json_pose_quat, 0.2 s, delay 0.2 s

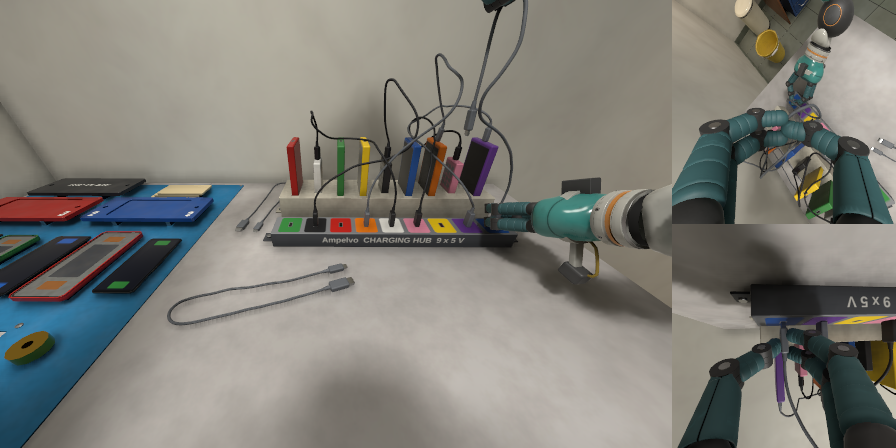R 539 -286 59, 87 12 -47, -14 99 0, 2, tips 0 -9 144, 12 10 146, -12 8 147. L 515 -180 323, 0 -59 -81, -64 62 -45, 0, tips 0 6 130, 12 -4 131, -12 -3 130. Base. Head 0 33. Camera 197 0 260, 84 0 -54, 0 -100 0
{"right": {"position": [0.539, -0.286, 0.059], "rotation": [0.513, -0.061, 0.856, 0.035], "gripper": 0.002, "thumb": [0.000, -0.009, 0.144], "index": [0.012, 0.010, 0.146], "middle": [-0.012, 0.008, 0.147]}, "left": {"position": [0.515, -0.180, 0.323], "rotation": [0.104, 0.325, -0.894, 0.291], "gripper": 0.000, "thumb": [0.000, 0.006, 0.130], "index": [0.012, -0.004, 0.131], "middle": [-0.012, -0.003, 0.130]}, "base": [0.000, 0.000, 0.000], "head": [-0.001, 0.576]}

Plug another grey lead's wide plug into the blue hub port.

{"right": {"position": [0.539, -0.287, 0.042], "rotation": [0.511, -0.061, 0.857, 0.035], "gripper": 0.000, "thumb": [0.000, 0.023, 0.122], "index": [0.012, -0.016, 0.131], "middle": [-0.012, -0.023, 0.128]}, "left": {"position": [0.515, -0.180, 0.324], "thumb": [0.000, -0.001, 0.124], "index": [0.012, 0.002, 0.127], "middle": [-0.012, 0.002, 0.127]}, "head": [-0.002, 0.575]}
